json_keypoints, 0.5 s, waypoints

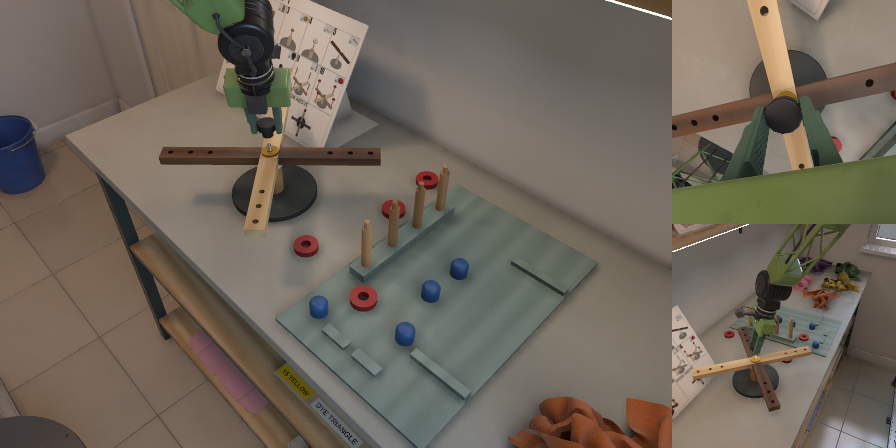R 819 93 161, 13 24 -96, 89 -45 1, 36. Base. Camera 562 -791 773, 30 66 -69, 90 -43 -2
{"arm": {"points": [803.8, 64.3, 276.2, 794.2, 105.6, 160.5, 844.2, 80.1, 160.9]}, "base": [0.0, 0.0, 0.000]}

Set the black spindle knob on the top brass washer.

{"arm": {"points": [803.7, 64.6, 270.8, 798.3, 103.7, 155.2, 839.6, 82.7, 155.4]}, "base": [0.0, -0.3, 0.000]}
